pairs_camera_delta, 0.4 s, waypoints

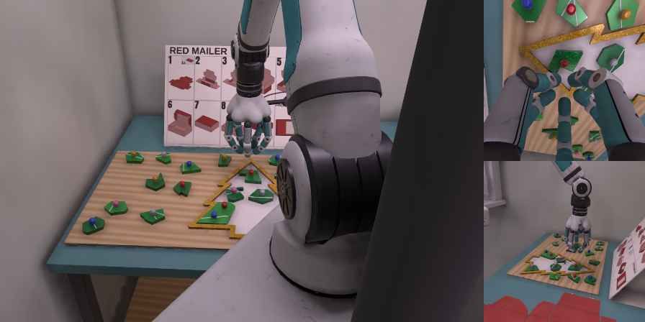R 16 -34 1019, -1 84 55, -63 42 -65, 25, tips 0 -20 147, 19 -6 146, 12 17 146, -12 16 146, -19 -6 147. Base. Camera 1412, 0 -84 -55

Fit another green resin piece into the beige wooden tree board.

position x=+7 y=+36 z=+26 rotation rx=+0.0 ry=-0.2 rz=-0.1 grip=-1 index index_x=+0 index_y=+0 index_z=+0 middle middle_x=+0 middle_y=+0 middle_z=+0 ring ring_x=+0 ring_y=+0 ring_z=+0 little little_x=+0 little_y=+0 little_z=+0 | base forward=+0 left=+0 turn_left=+0.0
